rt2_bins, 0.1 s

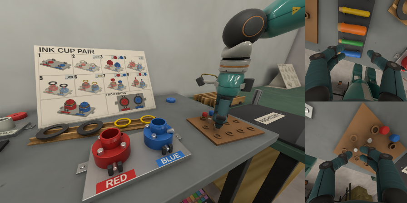R 364 -337 45, 4 -7 -100, 53 -85 8, 17, tips 0 -18 145, 12 16 147, -12 16 146. L 396 248 114, -1 2 -100, 29 -96 -2, 53, tips 0 36 146, 12 -35 146, -12 -35 146. Base. Head -23 20. Camera 193 -37 209, 86 -37 -34, -40 -92 0

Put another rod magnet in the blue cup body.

0 128 128 125 128 128 128 220 128 128 128 128 128 128 128 128 128 128 128 128 128 128 128 147 128 128 128 128 128 128 128 128 128 128 128 128 128 128
